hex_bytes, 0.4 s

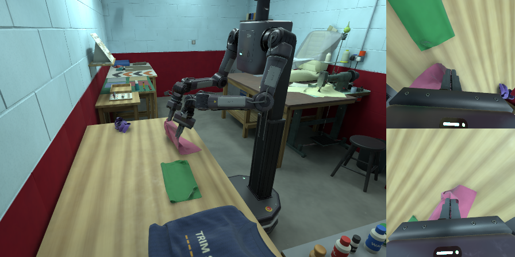R -151 528 1278, -34 93 -16, 42 30 85, 2. L -84 530 1053, -38 92 -1, -89 -36 27, 2. Base. Camera 1463, 0 42 91, 100 0 0

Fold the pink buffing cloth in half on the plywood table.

89279199B74C750807FC187E88498E8BF78279DFFF800800800
